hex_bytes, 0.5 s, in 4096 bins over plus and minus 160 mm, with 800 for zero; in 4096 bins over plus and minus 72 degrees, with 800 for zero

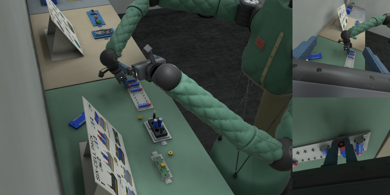R -85 1083 1409, 40 90 14, -34 0 94, 17. L -26 672 1018, -51 25 82, 85 -1 53, 110. Base. Camera 1886, 1 64 77, 100 -2 0

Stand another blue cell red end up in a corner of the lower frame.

6FA7C65E67F0826810FFC800800800800800800000800800800
